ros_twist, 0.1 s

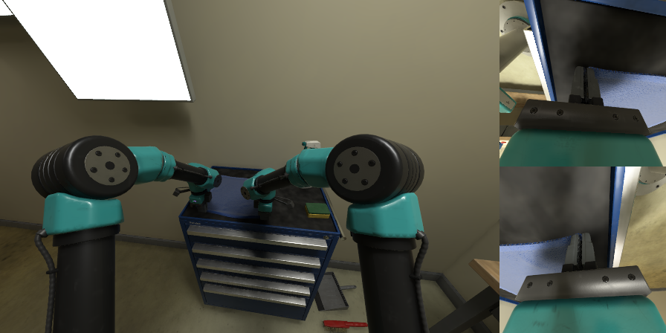R 585 -52 16, 0 -1 -100, -99 11 0, 4. L 624 232 16, -1 0 -100, 99 -16 0, 3. Camera 60 2 567, 87 2 -50, 2 -100 0

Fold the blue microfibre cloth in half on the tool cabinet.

right_twist: {linear: {x: -0.003, y: 0.004, z: 0.025}, angular: {x: 0.00, y: 0.00, z: 0.00}}
right_gripper: {position: 0.000}
left_twist: {linear: {x: -0.002, y: 0.000, z: 0.020}, angular: {x: 0.00, y: 0.00, z: 0.00}}
left_gripper: {position: 0.005}
